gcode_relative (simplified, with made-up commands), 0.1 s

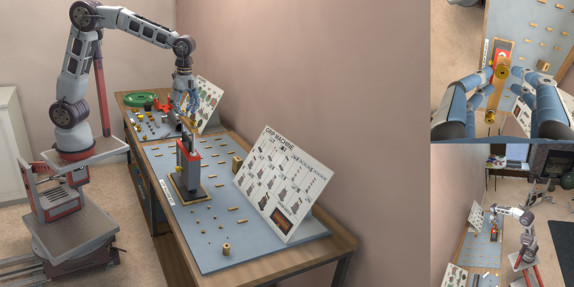R 709 294 357, 0 0 -100, 14 99 0, 31, tips 19 -23 147, 18 24 147, -18 23 146, -18 -23 147. Base. Camera 1613 -484 798, -61 65 -44, 72 70 4

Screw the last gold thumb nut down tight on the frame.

G91 G1 X-1.6 Y4.0 Z0.3 A0.0 B0.0 C12.6 S31.0
